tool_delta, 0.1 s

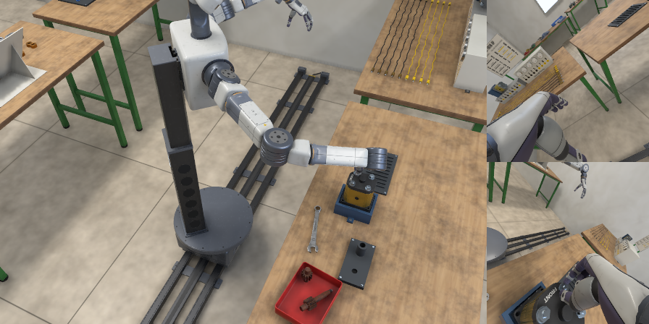R 385 1191 1069, 1 100 8, 6 -8 100, 2, tips 15 34 124, 16 59 126, 7 44 68, -10 40 60, -21 40 54. L 254 1155 2054, 0 100 0, -92 0 39, 96, tips 15 10 123, 21 -103 125, 4 -104 126, -13 -104 122, -29 -103 103. Base. Camera 1372, -2 73 69, 100 3 0

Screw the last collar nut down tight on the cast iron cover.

R500500501500500504498t504531486i506468483m500500498r500501498l500501499 L500500500t500500500i500500500m500500500r500500500l500500500 B500500500
